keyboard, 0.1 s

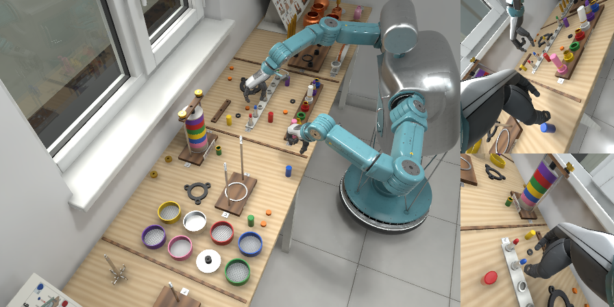R 47 1070 1200, 1 100 -1, -99 0 -17, 25, tips 15 19 124, 15 75 125, 6 44 74. L 189 1063 920, 0 100 1, 62 1 -79, 25, tips 15 -19 124, 15 -75 126, 6 -44 74. Base. Camera 1177, -4 76 64, 100 5 0

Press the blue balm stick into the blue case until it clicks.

L> a7 f5 s12
